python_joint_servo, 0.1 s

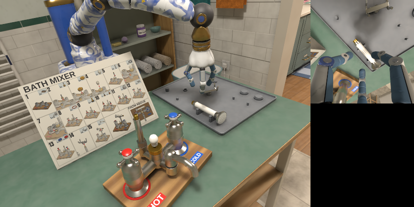R joints -3 59 43 67 -35 69 24, 580 257 136, -6 4 -100, 94 34 -4, 52, tips 0 -34 147, 29 17 147, -30 17 146. Torso joints 593. Base. Camera 1070 -242 498, -74 43 -52, 56 81 -13
arm.servo_j([-0.051, 1.032, 0.750, 1.167, -0.603, 1.198, 0.416])
arm.gripper.move(0.052)
arm.move_thumb(0.000, -0.034, 0.147)
arm.move_index(0.029, 0.017, 0.147)
arm.move_middle(-0.030, 0.017, 0.146)
torso.move(0.593)
base.move(0.000, 0.000, 0.000)

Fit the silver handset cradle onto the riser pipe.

arm.servo_j([-0.150, 1.045, 0.701, 1.146, -0.556, 1.180, 0.710])
